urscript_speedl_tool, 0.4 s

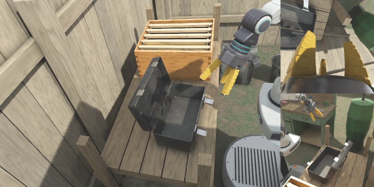R 176 600 599, -49 85 -19, 26 -6 -96, 83. Camera 1104, -12 70 70, 98 17 0

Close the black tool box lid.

speedl(in_tool([-0.110, -0.172, -0.027, 0.20, -0.30, 0.57]), a=5)
rq_move(67)
